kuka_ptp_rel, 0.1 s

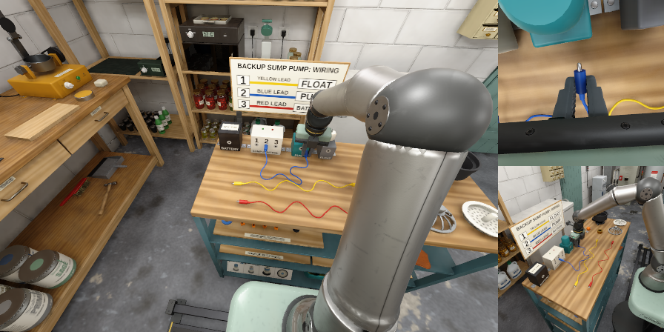R joints 2 21 4 102 -3 50 8, 563 10 76, 12 -1 -99, -8 -100 0, 13. Torso joints 470. Base. Camera 11 160 581, 67 9 -74, 13 -99 0

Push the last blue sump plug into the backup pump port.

PTP_REL {A1 -0.34, A2 1.18, A3 0.12, A4 -0.76, A5 -0.48, A6 -0.56, A7 -0.46}
GRIP(0.0)
